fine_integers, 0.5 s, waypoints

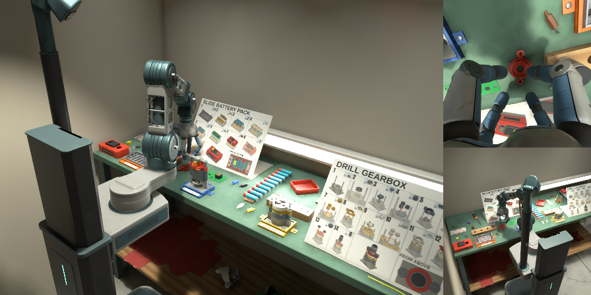R 476 114 81, 0 0 -100, 87 49 0, 51, tips 0 -35 157, 34 0 157, 0 35 158, -34 0 157. Base. Camera -611 -928 791, 72 56 -41, 62 -79 1
47563,11362,8148,-15805,-27148,-24,5062,0,-3466,15718,3426,0,15716,0,3496,15758,-3400,0,15698,0,0,0

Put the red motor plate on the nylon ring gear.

47604,12177,2363,-15816,-27139,-30,5070,0,-3488,15724,3462,0,15726,0,3447,15700,-3437,0,15709,0,0,-1
